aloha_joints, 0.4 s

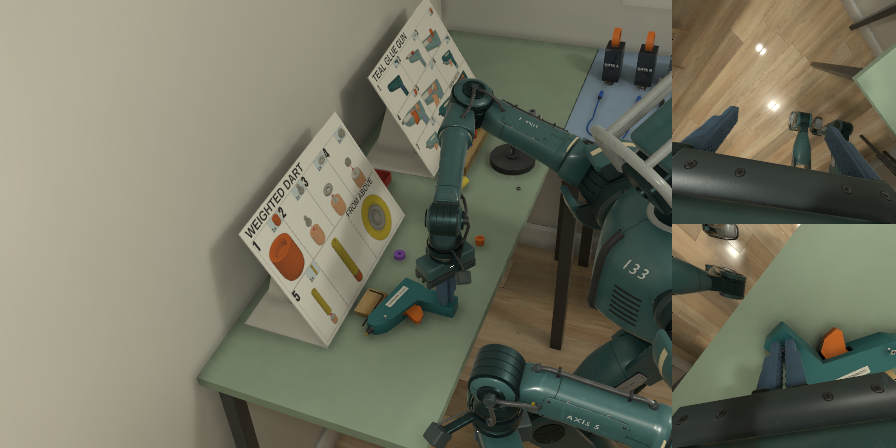R joints 114 43 -111 118 -77 79 137, 389 -160 860, 0 -1 -100, 92 39 0, 6. L joints 144 54 -126 90 119 -100 29, 440 346 1043, 0 0 -100, 0 -100 0, 110. Torso joints 262. Base. Camera 637 961 2068, -3 -76 -65, -99 13 -10
[2.509, 0.948, -2.199, 1.570, 2.070, -1.754, 0.500, 1.00, 1.983, 0.756, -1.946, 2.063, -1.351, 1.373, 2.395, 0.05, 0.262, 0.000, 0.000, 0.000]

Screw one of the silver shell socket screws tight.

[2.510, 0.948, -2.199, 1.569, 2.070, -1.755, 0.500, 1.00, 2.023, 0.843, -1.978, 2.150, -1.357, 1.375, 2.393, 0.00, 0.262, 0.000, 0.000, 0.000]
